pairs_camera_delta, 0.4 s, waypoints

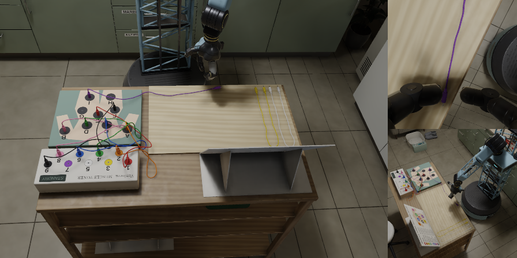R 45 -247 1521, -13 64 76, -41 -73 54, 22, tips 0 -25 158, 30 123 158, 0 20 159, -30 120 161. Base. Camera 1970, 6 -60 -80

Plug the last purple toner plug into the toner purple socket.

position x=+55 y=+21 z=+39 rotation rx=+2.3 ry=+7.6 rz=+3.3 grip=+1 thumb thumb_x=+0 thumb_y=+1 thumb_z=+0 index index_x=+0 index_y=+1 index_z=-1 middle middle_x=+0 middle_y=+1 middle_z=+1 ring ring_x=+0 ring_y=+4 ring_z=-3 | base forward=+0 left=+0 turn_left=+0.0
